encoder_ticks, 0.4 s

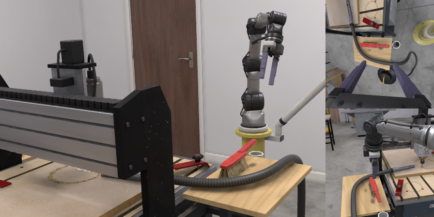R joints -39 1 8 80 -16 72 -46, 373 221 1201, 42 0 -91, -91 5 -42, 80. Camera 1885 838 1468, -79 -58 -22, -58 81 -5
1605,2059,2140,2954,1865,2868,1524,80

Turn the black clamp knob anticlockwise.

1701,2038,2180,3000,1929,2767,1880,80
